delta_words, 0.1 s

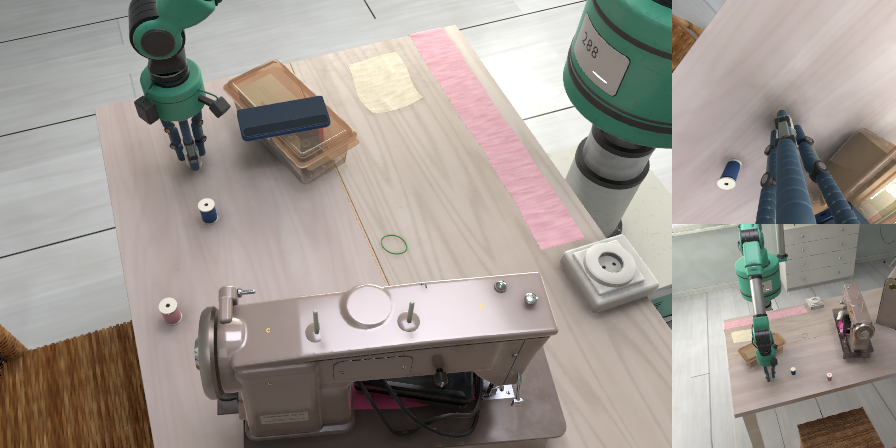R -282 938 846, 0 100 0, -32 0 95, 27. Camera 965, -1 81 59, 100 1 0

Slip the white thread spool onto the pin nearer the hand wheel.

R up 17 near 1 close 12
